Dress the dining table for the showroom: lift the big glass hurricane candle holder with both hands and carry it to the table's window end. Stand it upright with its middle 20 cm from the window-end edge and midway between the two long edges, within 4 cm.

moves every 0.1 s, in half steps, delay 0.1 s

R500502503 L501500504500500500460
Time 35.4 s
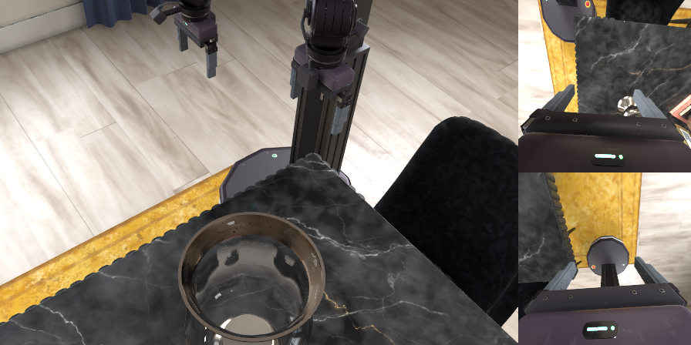C549 R471709512500600500440500580110e451588565 L534682443500600500560500420110e602590465

L494500484494508499460
L485498450487520497460
L477498431483526496500
R500502503 L473496426482526494500
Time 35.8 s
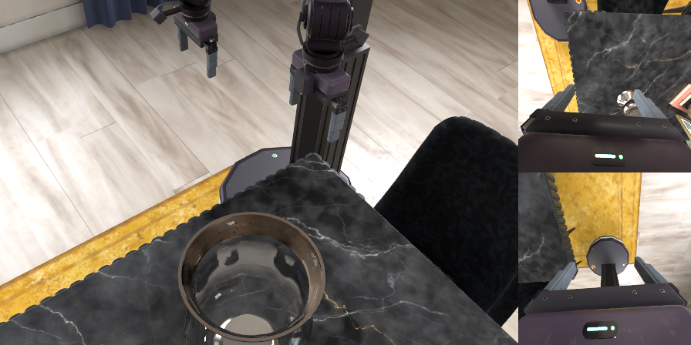C549 R471709513500600500440500580110e451588565 L532681436501600494552495415106e598589464

L472494425481528495460
L472492428482528497466
L470490429482528497500
L469488427482528497500e457494489
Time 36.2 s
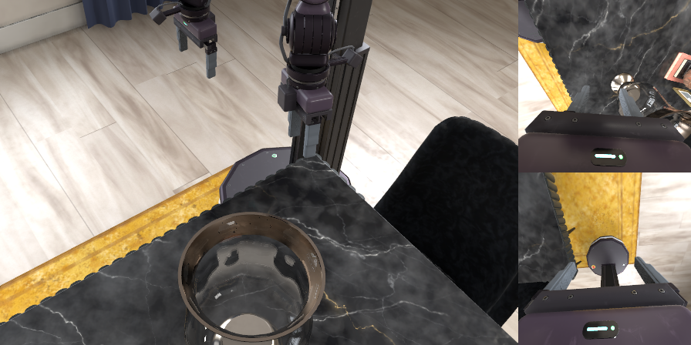C549 R471709513500600500440500580110e451588565 L524680416502598479530480407051e585584462

L466488427482528497500e462504485
L464488428481526495500e466512481
L463488430481526495500e465510482
L459486431482528497500e463506486
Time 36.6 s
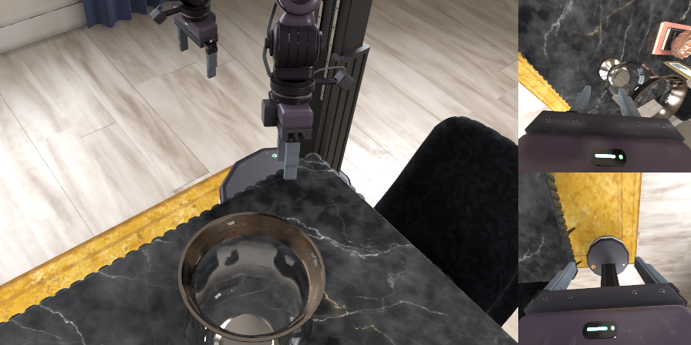C549 R471709513500600500440500580110e451588565 L517677402500595468511468406051e579586458

L457484432482528497500e465510485
L458482433482528497500e463510486
L469488453485520497500
L486494483
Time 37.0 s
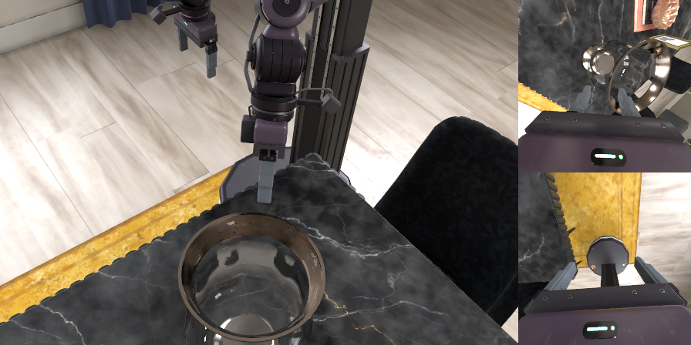C549 R471709513500600500440500580110e451588565 L508674386495590457491456411051e572588455

hold
hold
hold
hold
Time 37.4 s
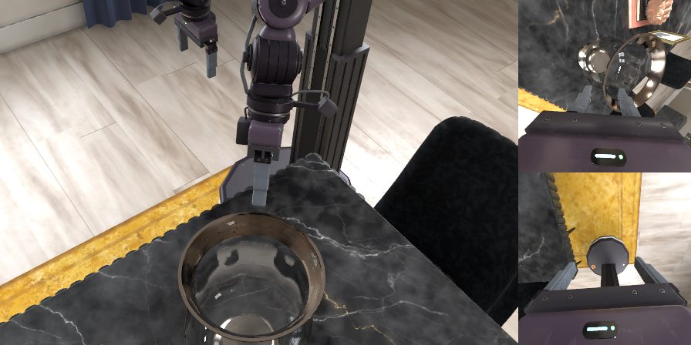C549 R471709513500600500440500580110e451588565 L507673385495589455489454412051e570588455

hold
L501502504
L502502506
hold
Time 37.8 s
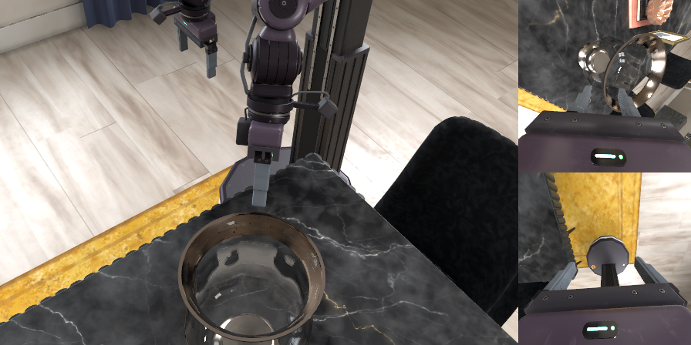C549 R471709513500600500440500580110e451588565 L507674385495589455489454412051e571588455

hold
hold
L498530488
L497558474
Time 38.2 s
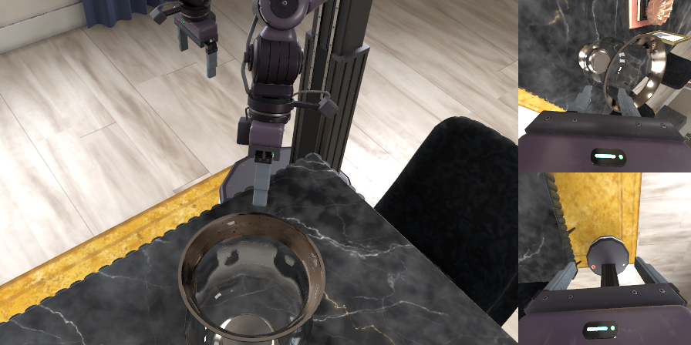C549 R471708513500600500440500580110e451588565 L507676384495589455490454412051e570589454

L497562471
L498548478
L500532487
L502516496
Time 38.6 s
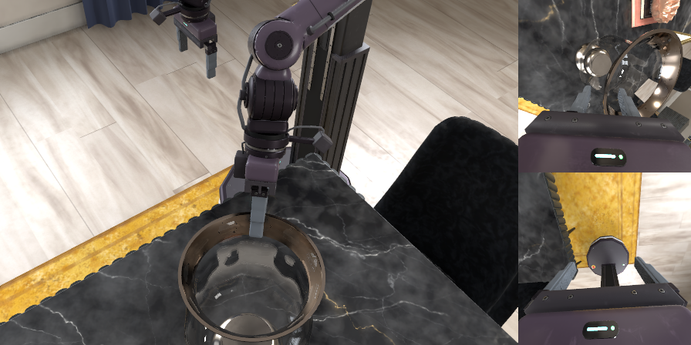C549 R471709512500600500440500580110e451588565 L506688378495589455489455411051e565594450

L501506502
hold
hold
L500500503500502500460
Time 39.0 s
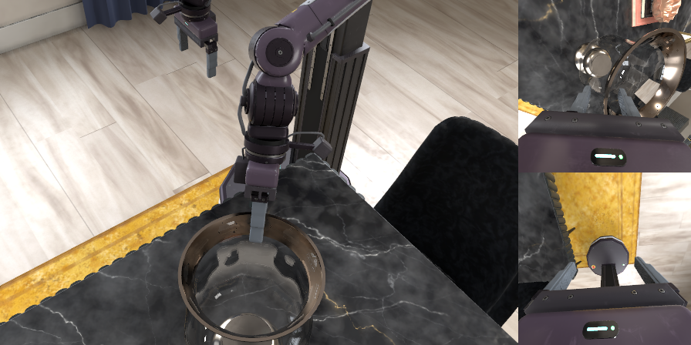C549 R471708513500600500440500580110e451588565 L506688378495589455490454412051e565595450

L500500503500502500460
L503500503500500500460
hold
L501500504
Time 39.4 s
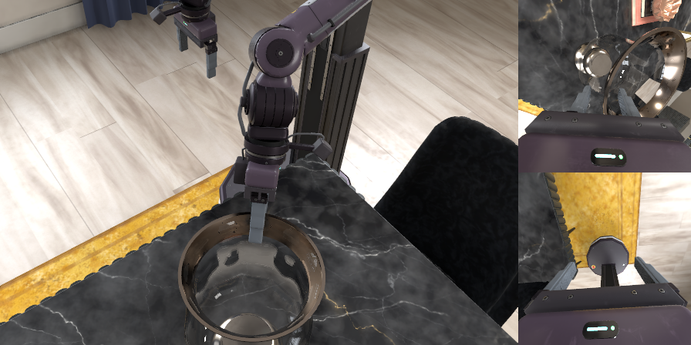C549 R471709513500600500440500580110e451588565 L506688378494589455489455412040e565595450

L501500504500500500461
hold
hold
hold
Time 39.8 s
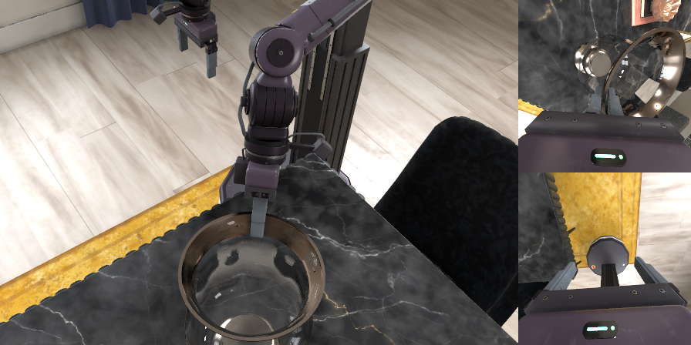C549 R471709512500600500440500580110e451588565 L506688377494589455489454412011e565595450

hold
hold
hold
hold
L501500507
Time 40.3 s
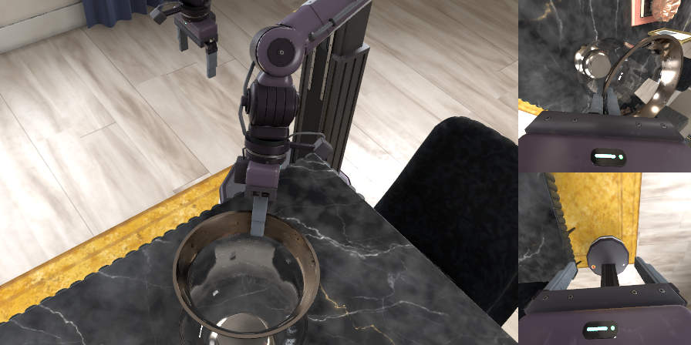C549 R471709513500600500440500580110e451588565 L506688377494589455490454412005e565595450

L501496507
L501494514
L503492523
L505492537
L506492552
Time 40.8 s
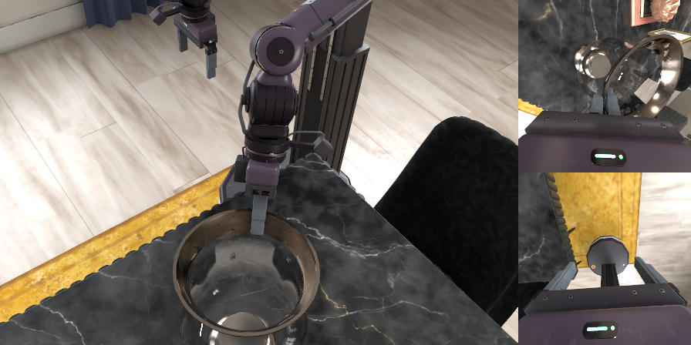C549 R471709512500600501440500580110e451588565 L506688380494589455490455412005e568594451

L507492562
L508492566
L507492569
L508492573
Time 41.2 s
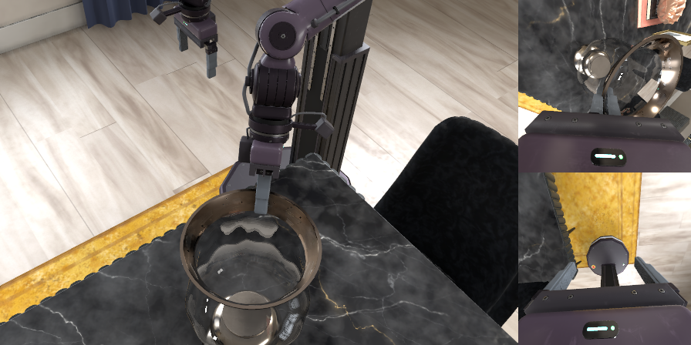C549 R471709512500600500440500580110e451588565 L508688392494589455490455411005e573592453

L508494576
L508494576
L507494572
L508494566
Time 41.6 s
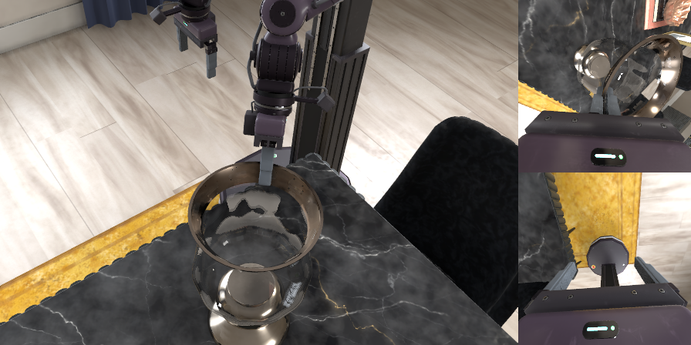C549 R471709512500600500440500580110e451588565 L510688406495589455490455411005e577590454

L507494559
L505496550
L505498537
L503500526
